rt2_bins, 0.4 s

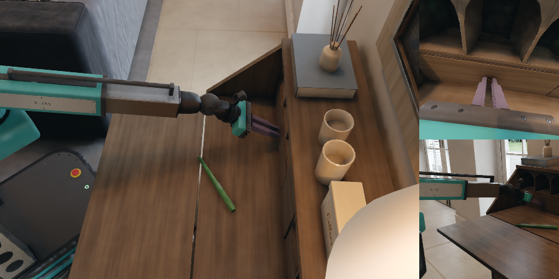R 776 -607 56, 62 -61 -50, -70 -71 0, 15. Camera 77 -1053 1125, 38 44 -81, 75 -67 -1

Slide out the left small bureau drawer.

0 96 160 128 128 128 128 255
